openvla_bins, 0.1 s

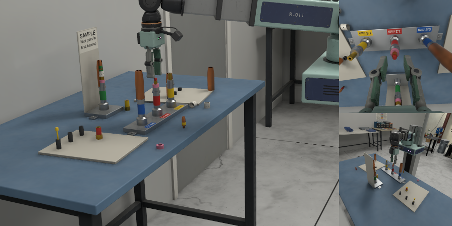R -49 -131 1757, 5 96 29, -47 28 -84, 33. Camera 1388, -5 -95 -29

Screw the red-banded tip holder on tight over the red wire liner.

112 127 122 127 112 123 79
